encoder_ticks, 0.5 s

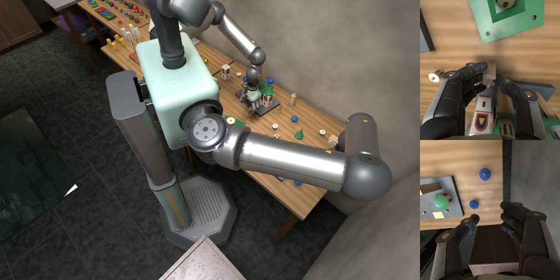R joints 106 49 -126 100 -64 6 -152, 524 -321 972, 0 0 -100, 36 -93 0, 39, tips 0 -29 145, 23 27 147, 0 28 147, -23 28 146. L joints 82 41 -111 109 -64 -14 81, 448 185 878, 2 -5 -100, -28 96 -5, 17, tips 0 17 144, 23 -13 146, 0 -18 147, -23 -13 146. Torso joints 835. Base. Camera -33 -574 1865, 16 54 -82, 93 -36 -5
3252,2603,615,3187,1316,2115,320,39,0,-29,145,23,27,147,0,28,147,-23,28,146,2983,2517,788,3286,1321,1894,2975,17,0,17,144,23,-13,146,0,-18,147,-23,-13,146,835,0,0,2048

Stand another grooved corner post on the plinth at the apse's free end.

3252,2604,615,3187,1316,2115,319,39,0,-29,145,23,27,146,0,28,147,-23,28,146,3023,2494,825,3333,1258,1923,3058,2,0,12,142,23,-13,146,0,-11,145,-23,-13,146,835,0,0,2048
